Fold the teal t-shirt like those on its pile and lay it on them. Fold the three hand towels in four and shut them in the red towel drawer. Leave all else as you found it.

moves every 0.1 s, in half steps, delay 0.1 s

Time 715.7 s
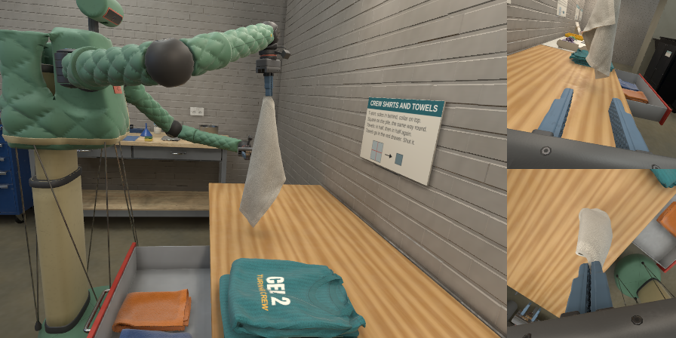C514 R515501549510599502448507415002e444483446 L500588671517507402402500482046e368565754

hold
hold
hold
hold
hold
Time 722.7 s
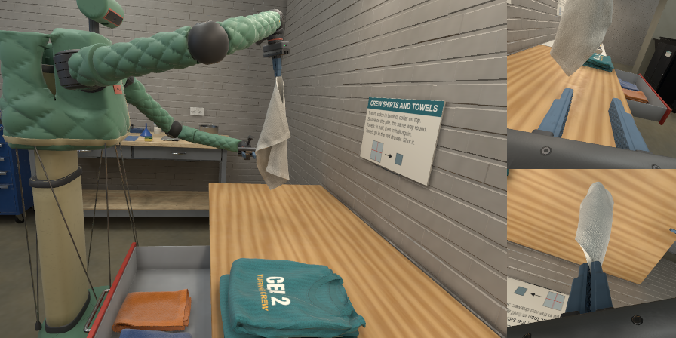C514 R525480590516599503434509575002e462465481 L500588671517507402402500482046e368566754

R498494502502508500500
hold
hold
hold
hold
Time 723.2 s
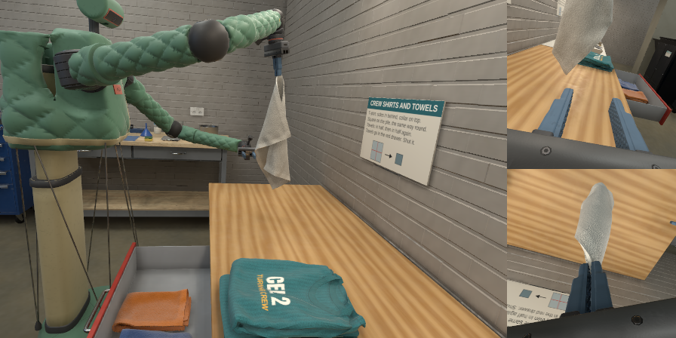C514 R525480592517599503439508579002e462464481 L500588671517507402402500482046e368566754

R495496497
hold
hold
hold
hold
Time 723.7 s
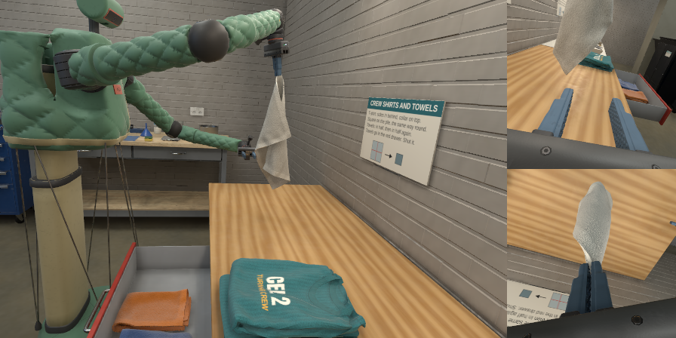C514 R525480591517599503439508578002e462464481 L500588671517507402402500482046e368566754

hold
hold
hold
hold
hold
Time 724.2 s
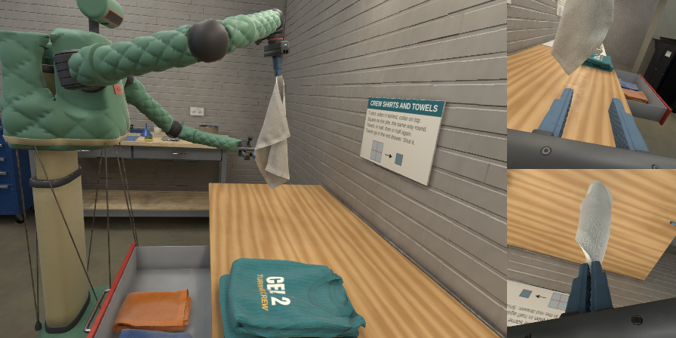C514 R525480591517599503439508578002e462464481 L500588671517507402402500482046e368566754

hold
hold
hold
hold
hold
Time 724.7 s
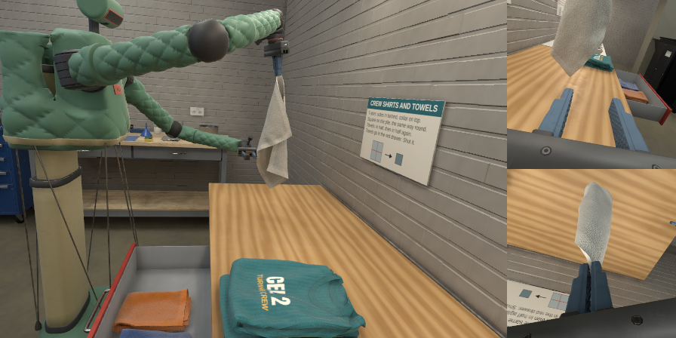C514 R525480591517599503439508578002e462464481 L500588671517507402402500482046e368566754

hold
hold
hold
hold
hold
